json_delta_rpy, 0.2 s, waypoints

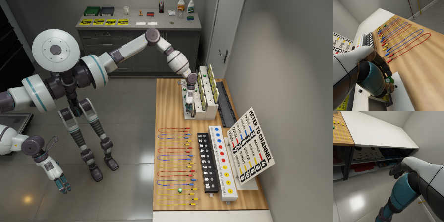R 579 -308 1097, 0 0 -100, 100 0 0, 119, tips 21 -14 152, 30 130 154, 6 130 155. L 519 717 936, 4 -2 -100, -78 63 -5, 19, tips 21 -38 153, 30 -78 154, 6 -77 154. Base. Camera 1318 -200 2194, -52 44 -73, 64 77 1

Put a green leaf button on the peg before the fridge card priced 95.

{"right": {"position": {"x": -0.1, "y": 0.4, "z": -0.1}}, "left": {"position": {"x": -1.9, "y": 0.7, "z": -22.5}, "rotation": {"roll": -0.7, "pitch": -0.7, "yaw": 0.0}, "grip": 0.03, "thumb": {"thumb_x": 0.9, "thumb_y": -10.5, "thumb_z": -2.9}, "index": {"index_x": -0.4, "index_y": 6.3, "index_z": -1.9}, "middle": {"middle_x": 0.3, "middle_y": 3.9, "middle_z": -1.6}}}
